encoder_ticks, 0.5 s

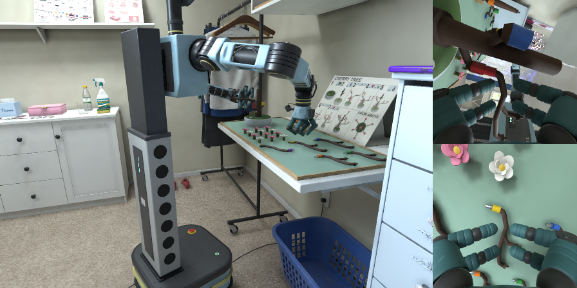R joints 51 83 -69 111 79 -74 32, 397 -389 861, 1 0 -100, 100 -5 1, 15, tips 19 -17 107, 19 14 106, -19 15 106, -19 -15 106. L joints 59 28 -79 57 -16 82 -91, 478 11 978, -35 -94 5, 30 -6 95, 23, tips 19 19 108, 19 -20 108, -19 -21 108, -19 18 108. Torso joints 709. Base. Camera -526 -1061 1168, 56 78 -29, 80 -59 -3
2625,2992,1262,3313,2943,1205,2410,15,19,-17,107,19,14,106,-19,15,106,-19,-15,106,2719,2363,1153,2697,1867,2980,1016,23,19,19,108,19,-20,108,-19,-21,108,-19,18,108,709,0,0,2048

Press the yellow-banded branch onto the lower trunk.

2607,2988,1250,3309,2918,1236,2418,23,19,-20,109,19,20,109,-19,20,109,-19,-20,109,2723,2363,1157,2651,1867,3025,1011,24,19,20,109,19,-20,109,-19,-20,109,-19,20,109,709,0,0,2048
